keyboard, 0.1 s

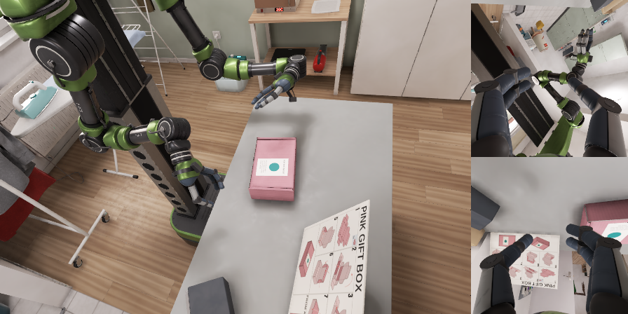R -211 718 427, 46 85 -27, 30 14 94, 52, tips 0 -35 146, 12 34 147, -12 34 147. L -42 674 764, -82 22 -53, 33 -57 -75, 59, tips 0 39 145, 12 -37 146, -12 -38 146. Base. Camera 1769, -15 78 61, 98 19 0

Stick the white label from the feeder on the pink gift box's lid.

esc
